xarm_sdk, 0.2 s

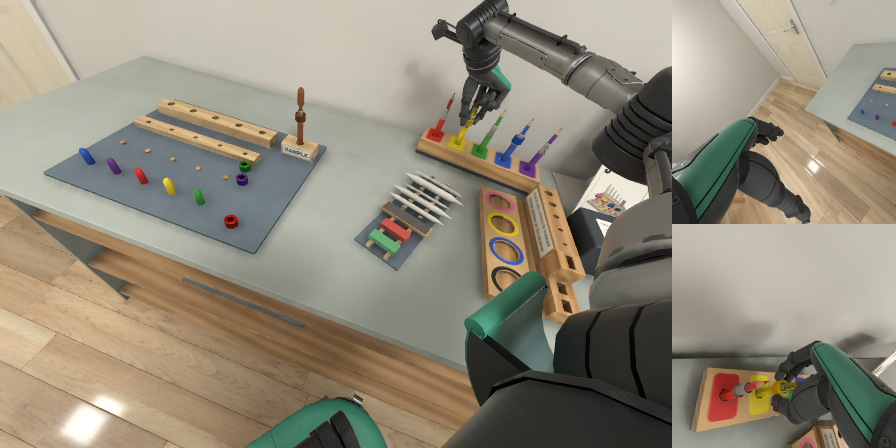R 499 -678 915, -13 -1 -99, 0 -100 1, 19, tips 14 30 124, 24 63 125, 7 65 126, -10 41 57, -22 42 52. L 486 288 1289, 0 0 -100, -95 -30 0, 96, tips 15 12 123, 21 -106 124, 4 -106 125, -13 -107 122, -28 -104 102. Base. Head -32 39. Camera 169 -45 1204, 50 -42 -76, -52 -84 12
right.set_servo_cartesian([499.1, -677.7, 915.3, 179.3, 7.7, 0.1])
right.set_gripper_position(166)
right.move_thumb(14.4, 30.1, 124.1)
right.move_index(23.8, 62.6, 125.0)
right.move_middle(6.5, 65.0, 126.0)
right.move_ring(-9.9, 41.1, 57.1)
right.move_little(-22.2, 41.7, 51.8)
left.set_servo_cartesian([486.0, 288.1, 1288.6, 179.9, 0.0, -72.6])
left.set_gripper_position(850)
left.move_thumb(15.1, 12.0, 123.1)
left.move_index(21.1, -105.7, 124.2)
left.move_middle(4.0, -106.2, 125.3)
left.move_ring(-12.5, -106.9, 121.5)
left.move_little(-28.1, -104.4, 102.2)
base.move(0.0, 0.0, 0.0)
head.move(-32.4, 39.1)

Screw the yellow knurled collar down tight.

right.set_servo_cartesian([497.4, -677.6, 915.1, 179.7, 7.3, 27.3])
right.set_gripper_position(181)
right.move_thumb(14.5, 29.4, 124.1)
right.move_index(23.9, 63.8, 125.0)
right.move_middle(6.5, 65.8, 125.9)
right.move_ring(-9.9, 40.9, 56.9)
right.move_little(-21.9, 41.7, 52.0)
left.set_servo_cartesian([484.6, 287.4, 1289.5, 180.1, 0.0, -72.6])
base.move(-0.1, -0.1, 0.0)
head.move(-32.4, 39.0)
